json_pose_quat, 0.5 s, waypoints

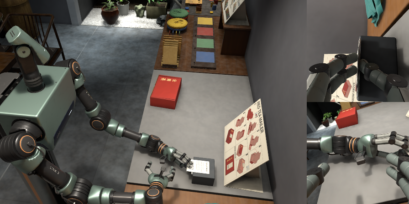R 561 -17 955, 1 93 -38, 97 -9 -21, 91, tips 0 -54 145, 12 53 147, -12 54 146. L 695 69 876, 86 -51 -1, -1 0 -100, 0, tips 0 8 146, 12 -8 147, -12 -8 147. Base. Camera 643 -774 2054, -11 74 -67, 99 14 -1
{"right": {"position": [0.561, -0.017, 0.955], "rotation": [0.436, -0.652, -0.514, -0.348], "gripper": 0.091, "thumb": [0.000, -0.054, 0.145], "index": [0.012, 0.053, 0.147], "middle": [-0.012, 0.054, 0.146]}, "left": {"position": [0.695, 0.069, 0.876], "rotation": [0.349, -0.353, 0.616, -0.611], "gripper": 0.000, "thumb": [0.000, 0.008, 0.146], "index": [0.012, -0.008, 0.147], "middle": [-0.012, -0.008, 0.147]}, "base": [0.000, 0.000, 0.000]}

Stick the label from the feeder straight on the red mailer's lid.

{"right": {"position": [0.609, -0.061, 0.966], "rotation": [0.258, -0.504, -0.666, -0.486], "thumb": [0.000, -0.054, 0.146], "middle": [-0.012, 0.053, 0.146]}, "left": {"position": [0.682, 0.076, 0.930], "rotation": [0.327, -0.372, 0.654, -0.572], "thumb": [0.000, -0.002, 0.140], "index": [0.012, 0.002, 0.142], "middle": [-0.012, 0.002, 0.143]}}
